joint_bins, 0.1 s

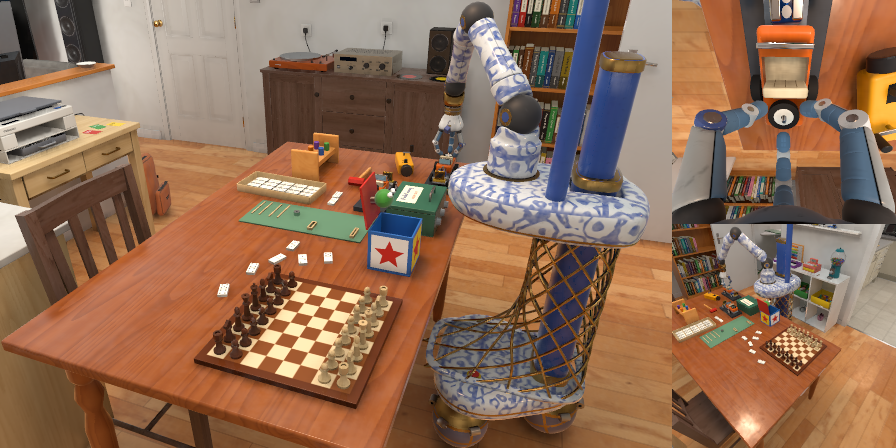R joints 46 42 -17 106 18 35 -43, 295 -395 99, -1 -2 -100, 86 -51 0, 42, tips 0 -30 146, 26 14 145, -25 13 146. Torso joints 556. Base. Camera 59 1514 760, 30 -84 -46, -94 -34 0

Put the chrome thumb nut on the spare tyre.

123 123 126 130 126 132 133 80 128 128 128 129 129 129 128 128 128 128 128 128 128
